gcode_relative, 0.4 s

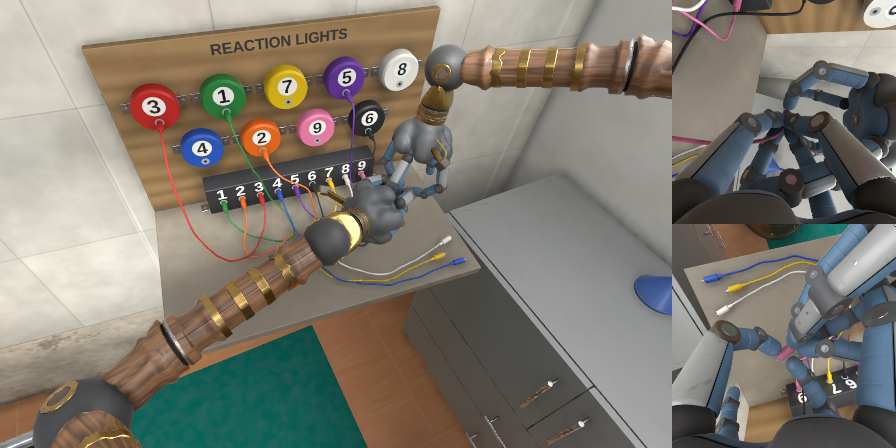R 728 -215 161, -11 16 -98, 84 54 -1, 17, tips 0 -18 162, 123 0 174, 0 18 162, -122 0 173. L 708 -185 174, 51 -79 -34, 73 18 67, 1, tips 0 10 179, 11 0 180, 0 -11 179, -11 0 180. Base. Camera 169 184 821, 60 -24 -77, -33 -94 4

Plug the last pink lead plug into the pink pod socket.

T1 G91 G1 X2.5 Y-3.6 Z2.3 A0.0 B0.0 C0.0 S19.4
T1 M100 (index) 14.2 0.0 -11.0
T1 M100 (ring) -14.0 0.0 -9.6
T2 G91 G1 X0.0 Y0.0 Z0.0 A0.0 B0.0 C0.0 S0.0
